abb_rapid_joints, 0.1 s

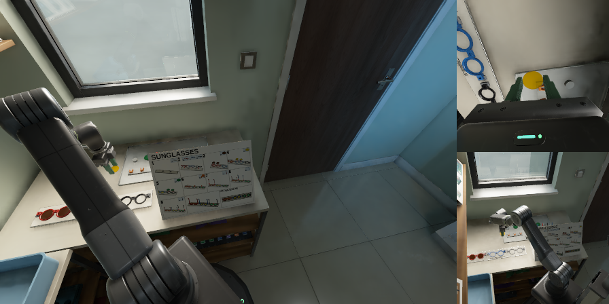R joints 1 64 60 0 56 -54, 697 -82 83, 0 0 -100, 79 -61 0, 43. Torso joints 493. Base. Head -46 45. Camera -111 -59 777, 49 -51 -71, -72 -69 0
MoveAbsJ [1.4,63.8,59.7,-0.2,56.3,-53.6], vmax, fine, tool0;
g_MoveTo 42.6;
Set_torso [492.9];
Set_base [0.0,0.0,0.0];
Set_head [-46.2,45.2];

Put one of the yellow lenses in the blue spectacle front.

MoveAbsJ [-4.3,61.3,66.8,-0.2,51.7,-48.9], vmax, fine, tool0;
g_MoveTo 39.0;
